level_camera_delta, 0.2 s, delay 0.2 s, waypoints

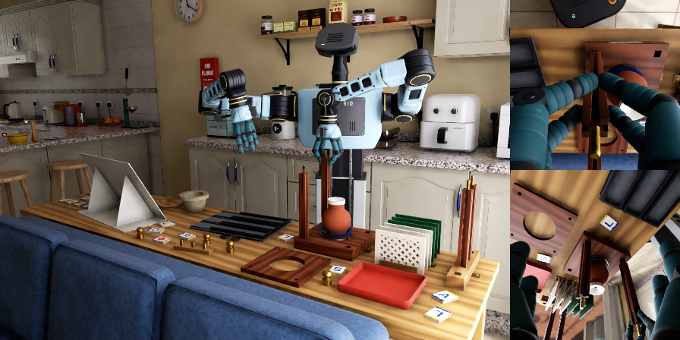R -27 216 1456, 21 98 -2, 10 0 100, 112, tips 19 -66 131, 19 66 131, -19 66 131, -19 -66 131. L 255 291 1551, 0 100 0, 81 0 -58, 0, tips 18 9 128, 19 -5 127, -19 -17 131, -19 17 131. Base. Camera 556, -1 20 98, 100 2 0

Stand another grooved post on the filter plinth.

R500500500500501500500t500500500i500500500r500500500 L501518500500500500500t500499499i500502499m500513495r500487495 B500500500
